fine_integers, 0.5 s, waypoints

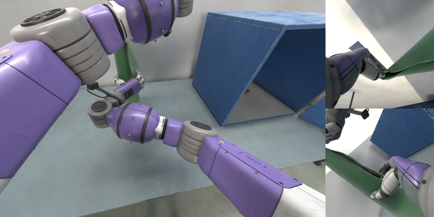R 616 155 1070, 94 34 0, 34 -94 0, 73, tips 15 3 124, 21 90 125, 4 91 125, -13 91 122. L 669 151 1320, -3 100 3, -99 -2 -15, 0, tips 18 -38 125, 21 -52 126, 4 -46 126, -13 -47 122. Base. Head 0 45. Camera 171 0 1305, 71 0 -71, 0 -100 0
61560,15491,107016,-20305,-3574,-20270,7275,1504,283,12423,2095,9030,12523,391,9085,12526,-1266,9109,12155,66914,15068,131991,-12662,10629,11374,0,1829,-3847,12503,2118,-5239,12626,398,-4636,12560,-1275,-4729,12193,0,0,0,-5,7841

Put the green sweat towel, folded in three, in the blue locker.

59808,13562,107765,-20397,-3367,-20453,7271,1509,320,12417,2091,9050,12522,395,9104,12527,-1262,9128,12154,66888,15069,132025,-12662,10621,11382,0,2226,-8306,9870,1837,-2331,11115,512,-3342,11682,-1275,-4725,12194,-13,-5,0,-5,7846
